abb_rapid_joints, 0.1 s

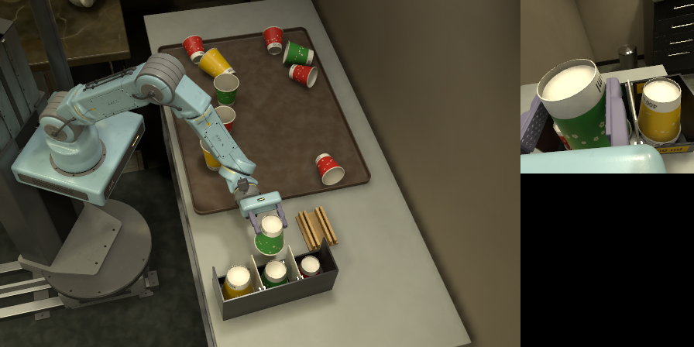R joints 1 44 -2 104 -146 84 -49, 682 -176 1043, 57 -82 0, -82 -57 0, 59. Torso joints 525. Base. Camera 831 -904 2335, -12 56 -82, 96 29 5
MoveAbsJ [0.6,44.3,-2.0,104.4,-146.2,83.8,-49.2], vmax, fine, tool0;
g_MoveTo 59.0;
Set_torso [525.1];
Set_base [0.0,0.0,0.0];

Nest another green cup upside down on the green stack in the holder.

MoveAbsJ [1.0,44.1,-2.3,104.7,-146.6,83.4,-48.8], vmax, fine, tool0;
g_MoveTo 58.7;
Set_base [0.1,0.0,0.0];
